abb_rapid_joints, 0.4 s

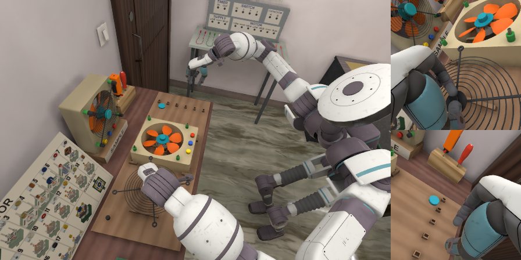R joints 153 88 -94 123 73 -87 53, 620 -490 1017, -1 -1 -100, 94 -35 0, 13, tips 22 34 153, 23 82 154, 9 54 93. L joints 121 34 -71 80 96 -70 -22, 877 63 931, 1 0 -100, -41 91 0, 3, tips 24 -40 134, 27 -72 136, 9 -56 79. Torso joints 267. Base. Camera 860 443 1697, -20 -64 -74, -98 17 11
T_ROB_R: MoveAbsJ [152.6,88.0,-93.6,122.6,72.5,-86.9,52.9], vmax, fine, tool0;
T_ROB_R: g_MoveTo 13.1;
T_ROB_R: Set_thumb [21.6,34.4,153.1];
T_ROB_R: Set_index [23.0,81.7,154.5];
T_ROB_R: Set_middle [8.7,54.1,92.7];
T_ROB_L: MoveAbsJ [121.5,34.0,-71.4,80.2,96.0,-69.7,-22.3], vmax, fine, tool0;
T_ROB_L: g_MoveTo 3.3;
T_ROB_L: Set_thumb [24.0,-40.2,133.7];
T_ROB_L: Set_index [26.8,-72.1,136.2];
T_ROB_L: Set_middle [8.6,-55.7,78.6];
Set_torso [266.5];
Set_base [0.0,0.0,0.0];

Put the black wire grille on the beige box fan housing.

T_ROB_R: MoveAbsJ [152.6,88.1,-93.5,122.6,72.6,-86.9,52.9], vmax, fine, tool0;
T_ROB_R: g_MoveTo 13.5;
T_ROB_R: Set_thumb [21.8,34.4,153.2];
T_ROB_R: Set_index [22.8,81.5,154.4];
T_ROB_R: Set_middle [8.7,54.1,93.3];
T_ROB_L: MoveAbsJ [127.3,29.6,-72.9,82.9,91.2,-70.2,-5.5], vmax, fine, tool0;
T_ROB_L: g_MoveTo 0.0;
T_ROB_L: Set_thumb [25.2,-51.8,128.5];
T_ROB_L: Set_index [28.9,-61.2,130.5];
T_ROB_L: Set_middle [8.6,-55.8,78.5];
